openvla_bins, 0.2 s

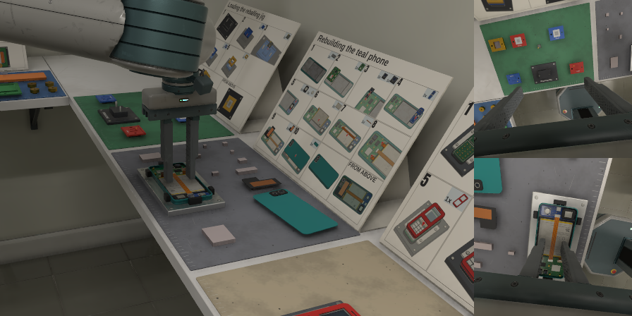R -110 29 1126, -4 92 38, -91 13 -40, 33. L -260 -326 1410, -4 93 38, 39 36 -85, 128. Base. Camera 1314, 4 -93 -38

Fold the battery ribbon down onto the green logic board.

123 125 137 128 128 128 66 128 128 128 128 128 128 255 128 128 128
